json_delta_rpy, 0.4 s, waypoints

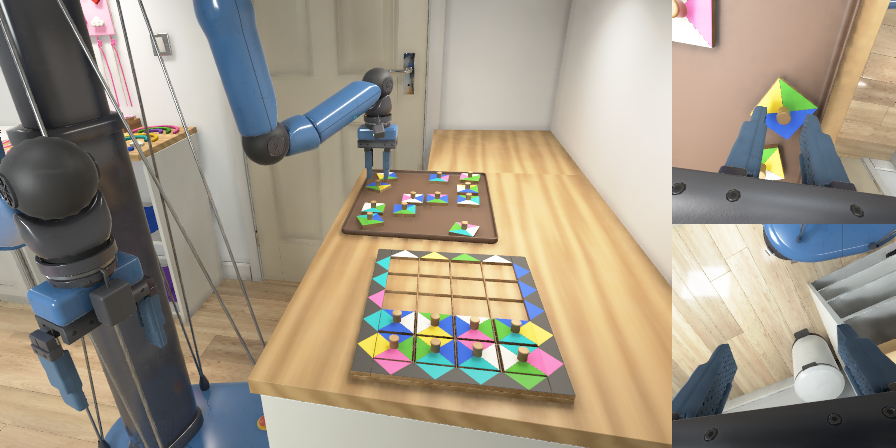R 258 -239 84, 0 0 -100, 0 100 0, 94. L 230 545 47, 0 0 -100, -96 -26 0, 33. Base. Camera 672 -436 430, -46 77 -44, 87 48 -5

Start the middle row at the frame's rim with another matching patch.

{"right": {"position": {"x": 0.1, "y": 0.0, "z": 0.0}}, "left": {"position": {"x": -0.1, "y": -1.4, "z": -20.1}, "rotation": {"roll": 0.1, "pitch": 0.1, "yaw": 0.5}}, "base": {"forward": 0.1, "left": -0.1, "turn_left": 0.0}}
